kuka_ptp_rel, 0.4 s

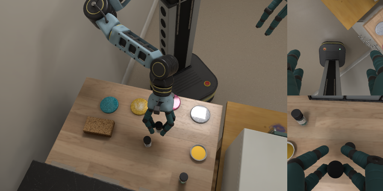R joints 11 71 -20 104 -143 70 -22, 508 -500 964, 44 -38 -81, -66 -75 -1, 19, tips 19 -18 131, 19 17 131, -19 19 132, -19 -19 131. L joints 114 3 -95 69 -67 95 -24, 472 -44 1190, 0 0 -100, 0 -100 0, 112, tips 19 66 131, 19 -66 131, -19 -66 131, -19 66 131. Torso joints 778. Camera 767 -636 1704, -47 18 -87, 48 87 -7

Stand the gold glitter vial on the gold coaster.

R: PTP_REL {A1 -5.56, A2 33.01, A3 -17.38, A4 15.21, A5 1.01, A6 -21.45, A7 30.07}
R: GRIP(19.1)
R: SET_middle({middle_x 0.0, middle_y -1.0, middle_z 0.0})
R: SET_ring({ring_x 0.0, ring_y 1.0, ring_z 0.4})
L: PTP_REL {A1 -0.03, A2 -0.01, A3 -0.02, A4 -0.19, A5 0.00, A6 0.04, A7 -0.17}
